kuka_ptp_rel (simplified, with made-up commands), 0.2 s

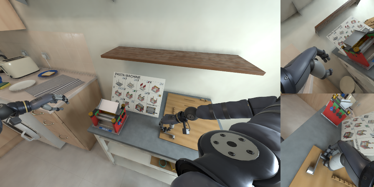R joints 62 103 -105 124 81 -16 -18, 320 -383 23, 0 0 -100, 82 57 0, 12, tips 15 32 124, 24 59 126, 7 60 125, -10 40 60, -21 39 54. L joints 68 23 -48 42 117 -65 -74, 720 122 194, 18 -51 -84, -29 79 -54, 30, tips 15 -24 124, 24 -70 125, 6 -69 125, -10 -40 66, -22 -39 59. Torso joints 752. Base. Head -33 39. Camera 122 -47 615, 65 -43 -63, -55 -84 0

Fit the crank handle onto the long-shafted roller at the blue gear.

R: PTP_REL {A1 0.10, A2 0.46, A3 0.54, A4 0.39, A5 0.65, A6 -0.59, A7 -0.43}
R: GRIP(0.3)
R: SET_little({little_x -0.7, little_y 0.1, little_z -1.4})
L: PTP_REL {A1 -0.33, A2 -0.11, A3 -0.09, A4 0.23, A5 -0.09, A6 0.34, A7 0.70}
L: GRIP(23.4)
L: SET_thumb({thumb_x 0.1, thumb_y -3.5, thumb_z 0.1})
L: SET_index({index_x 0.0, index_y 4.1, index_z 0.0})
L: SET_middle({middle_x 0.1, middle_y 3.9, middle_z 0.4})
